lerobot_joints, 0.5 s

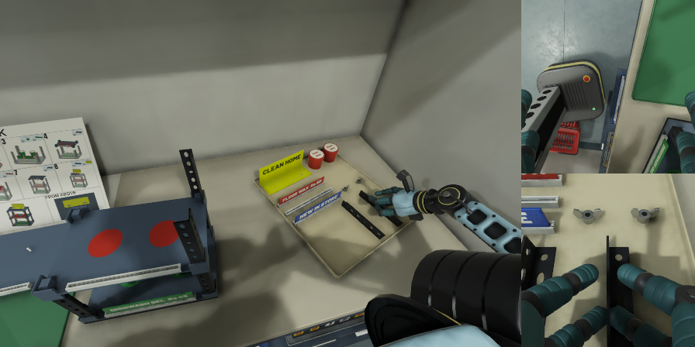R joints 126 134 -136 91 -80 38 -142, 336 -610 897, 71 1 -70, 1 -100 0, 14, tips 19 -15 131, 19 15 131, -19 7 128, -19 -7 128. L joints 100 101 -89 123 -81 100 14, 331 404 1105, -2 -8 -100, 99 -17 0, 112, tips 19 67 131, 19 -66 131, -19 -66 131, -19 66 131. Torso joints 782. Base. Head -32 44. Camera 121 -44 1486, 61 -38 -70, -53 -85 0
{"right_j1.pos": 126.3, "right_j2.pos": 133.9, "right_j3.pos": -136.2, "right_j4.pos": 90.5, "right_j5.pos": -80.1, "right_j6.pos": 37.9, "right_j7.pos": -141.6, "right_grip.pos": 12, "right_thumb_x.pos": 18.7, "right_thumb_y.pos": -14.8, "right_thumb_z.pos": 130.9, "right_index_x.pos": 18.6, "right_index_y.pos": 15.0, "right_index_z.pos": 130.7, "right_middle_x.pos": -18.6, "right_middle_y.pos": 6.8, "right_middle_z.pos": 127.6, "right_ring_x.pos": -18.6, "right_ring_y.pos": -6.8, "right_ring_z.pos": 127.8, "left_j1.pos": 100.1, "left_j2.pos": 100.7, "left_j3.pos": -88.5, "left_j4.pos": 123.0, "left_j5.pos": -80.6, "left_j6.pos": 99.5, "left_j7.pos": 13.8, "left_grip.pos": 100, "left_thumb_x.pos": 18.6, "left_thumb_y.pos": 66.5, "left_thumb_z.pos": 130.8, "left_index_x.pos": 18.6, "left_index_y.pos": -66.3, "left_index_z.pos": 131.0, "left_middle_x.pos": -18.6, "left_middle_y.pos": -66.0, "left_middle_z.pos": 130.9, "left_ring_x.pos": -18.6, "left_ring_y.pos": 66.4, "left_ring_z.pos": 130.9, "t1.pos": 782.3, "forward.pos": 0.0, "left.pos": 0.0, "turn_left.pos": 0.0, "pan.pos": -31.9, "tilt.pos": 44.1}

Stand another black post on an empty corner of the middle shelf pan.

{"right_j1.pos": 118.1, "right_j2.pos": 132.0, "right_j3.pos": -128.1, "right_j4.pos": 98.7, "right_j5.pos": -83.8, "right_j6.pos": 39.1, "right_j7.pos": -129.6, "right_grip.pos": 13, "right_thumb_x.pos": 18.7, "right_thumb_y.pos": -14.6, "right_thumb_z.pos": 130.6, "right_index_x.pos": 18.6, "right_index_y.pos": 14.9, "right_index_z.pos": 130.6, "right_middle_x.pos": -18.6, "right_middle_y.pos": -4.3, "right_middle_z.pos": 121.4, "right_ring_x.pos": -18.6, "right_ring_y.pos": 4.3, "right_ring_z.pos": 121.6, "left_j1.pos": 100.1, "left_j2.pos": 100.8, "left_j3.pos": -88.5, "left_j4.pos": 122.9, "left_j5.pos": -80.7, "left_j6.pos": 99.5, "left_j7.pos": 13.8, "left_grip.pos": 100, "left_thumb_x.pos": 18.6, "left_thumb_y.pos": 67.0, "left_thumb_z.pos": 130.9, "left_index_x.pos": 18.6, "left_index_y.pos": -65.9, "left_index_z.pos": 131.2, "left_middle_x.pos": -18.6, "left_middle_y.pos": -66.6, "left_middle_z.pos": 131.0, "left_ring_x.pos": -18.6, "left_ring_y.pos": 66.4, "left_ring_z.pos": 131.0, "t1.pos": 782.4, "forward.pos": 0.0, "left.pos": 0.1, "turn_left.pos": 0.0, "pan.pos": -31.9, "tilt.pos": 44.1}
